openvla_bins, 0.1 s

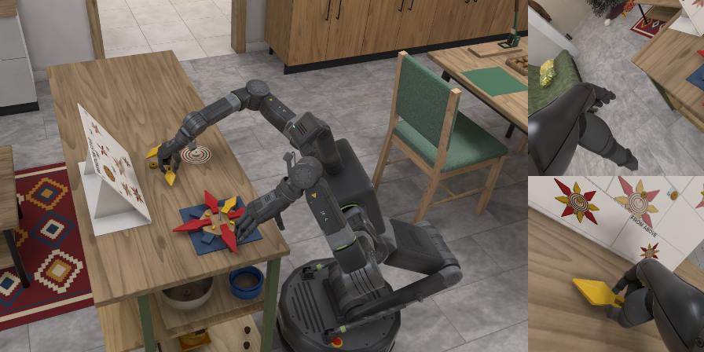R -358 -21 2041, -5 77 63, -98 7 -17, 8, tips 15 30 124, 16 63 125, 6 44 72, -10 40 64, -21 39 57. L -10 142 1437, -5 77 63, 98 -10 19, 96, tips 15 12 123, 21 -106 124, 4 -106 125, -13 -107 122, -28 -104 102. Base. Camera 2103, 5 -77 -63

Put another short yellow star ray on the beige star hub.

137 124 114 129 122 123 0 128 128 128 128 128 128 128 128 127 128 128 127 128 128 128 128 128 128 128 128 128 255 128 128 128 128 128 128 128 128 128 128 128 128 128 128 128 128 128 128
